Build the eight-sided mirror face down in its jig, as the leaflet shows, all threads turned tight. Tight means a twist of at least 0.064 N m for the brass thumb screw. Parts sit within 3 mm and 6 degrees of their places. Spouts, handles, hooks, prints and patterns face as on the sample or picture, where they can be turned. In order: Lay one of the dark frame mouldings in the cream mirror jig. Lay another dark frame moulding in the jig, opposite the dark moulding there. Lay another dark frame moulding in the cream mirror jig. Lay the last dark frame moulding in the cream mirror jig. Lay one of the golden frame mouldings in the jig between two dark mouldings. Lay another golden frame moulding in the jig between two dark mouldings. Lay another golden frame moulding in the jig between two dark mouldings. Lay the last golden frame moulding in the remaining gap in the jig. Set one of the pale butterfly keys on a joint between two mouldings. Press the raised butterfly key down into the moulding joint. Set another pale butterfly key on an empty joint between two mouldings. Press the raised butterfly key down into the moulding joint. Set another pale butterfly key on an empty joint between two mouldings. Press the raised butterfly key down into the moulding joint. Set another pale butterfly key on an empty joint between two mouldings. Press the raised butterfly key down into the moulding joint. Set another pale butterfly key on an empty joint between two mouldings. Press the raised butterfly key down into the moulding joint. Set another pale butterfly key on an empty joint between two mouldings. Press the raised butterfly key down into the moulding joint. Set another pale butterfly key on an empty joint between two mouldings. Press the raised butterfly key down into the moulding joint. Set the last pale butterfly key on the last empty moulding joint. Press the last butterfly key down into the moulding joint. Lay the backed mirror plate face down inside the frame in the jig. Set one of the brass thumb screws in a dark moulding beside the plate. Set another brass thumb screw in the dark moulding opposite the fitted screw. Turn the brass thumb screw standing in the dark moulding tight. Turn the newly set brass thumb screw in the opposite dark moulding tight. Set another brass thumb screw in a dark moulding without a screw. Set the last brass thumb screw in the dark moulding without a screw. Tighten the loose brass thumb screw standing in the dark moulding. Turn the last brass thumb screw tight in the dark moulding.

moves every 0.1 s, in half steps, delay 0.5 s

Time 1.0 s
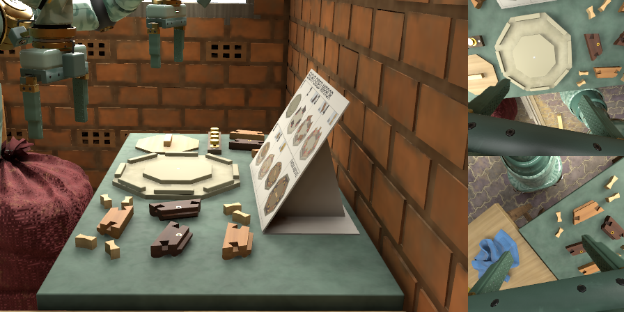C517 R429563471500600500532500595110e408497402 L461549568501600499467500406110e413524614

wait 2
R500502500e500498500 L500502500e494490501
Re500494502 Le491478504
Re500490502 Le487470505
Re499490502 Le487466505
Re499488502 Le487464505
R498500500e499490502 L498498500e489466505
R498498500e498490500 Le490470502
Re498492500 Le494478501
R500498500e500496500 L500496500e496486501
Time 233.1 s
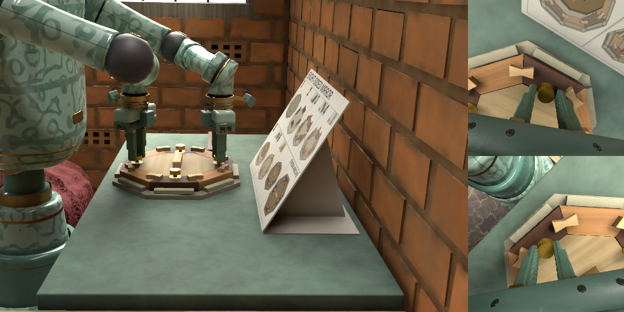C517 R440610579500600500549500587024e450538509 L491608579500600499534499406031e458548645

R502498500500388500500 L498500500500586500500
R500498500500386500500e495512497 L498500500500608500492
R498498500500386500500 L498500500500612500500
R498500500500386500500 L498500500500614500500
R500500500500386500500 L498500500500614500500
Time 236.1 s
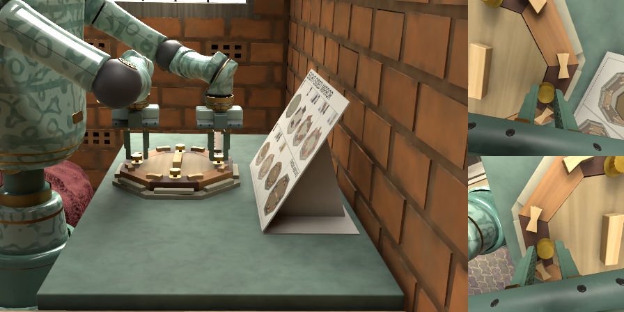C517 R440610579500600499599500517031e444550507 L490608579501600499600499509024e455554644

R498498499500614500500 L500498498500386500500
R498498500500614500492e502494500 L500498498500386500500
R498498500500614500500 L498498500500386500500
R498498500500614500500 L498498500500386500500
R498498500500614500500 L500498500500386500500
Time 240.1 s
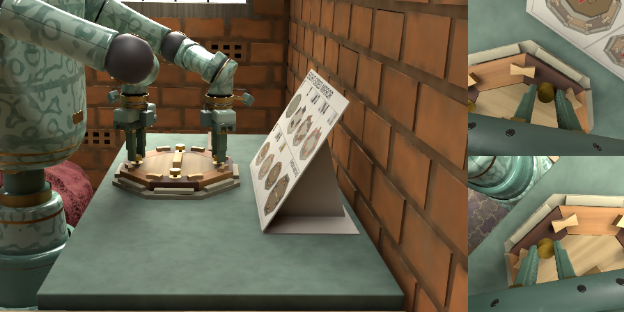C517 R440610579500600500529500596034e449540509 L490608579501600499535499406024e458548645

R500498500500386500500 L498500500500614500500
R498498500500386498500e494512500 L498500500500614500500
R498500500500386498500 L498500500500614500500
R498500500500386500500 L498500500500614500500e495510497
R500500500500386500500 L498500500500614500500
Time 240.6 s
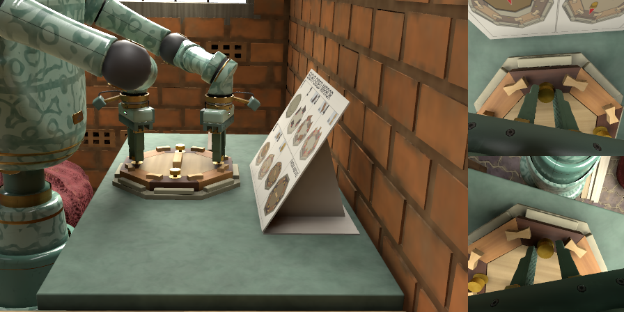C517 R440610579500600500441500580031e449542508 L490608579501600499464499407024e458549645

R500500500500386500500 L498500500500614500500
R500498500500386500500 L498500500500614500500
R498498500500386500500e494512500 L498500500500614500500
R498498500500386498500 L498500500500614500500
R500500500500386498500 L500500500500614500500
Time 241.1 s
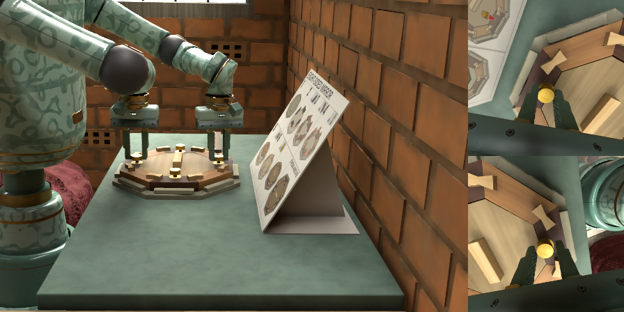C517 R440610579500600500402500479031e447544507 L490608579501600499400501495024e456551645

R500500500500386500500 L500500500500614500500
R500500500500388500500 L500500500500612500500
R500498500500386500500e493514498 L498500500500614500500
R500498500500386500500 L498500500500614500500
R498500500500386500500 L498500500500614500500
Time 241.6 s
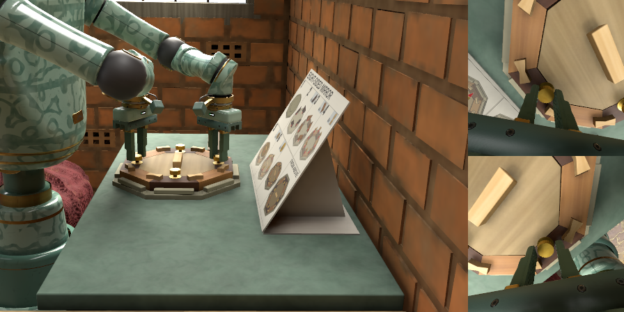C517 R440609579500600499469499405031e446546507 L490608579501600499445501584024e456552644

R498500500500386500500 L498500500500614500500
R498500500500386500500 L498500500500614500500e493510498
R500498500500386500500 L500500500500614500500
R500498500500394500500 L500500500500606500500
R500500500500432500500e495510497 L498500500500568500500
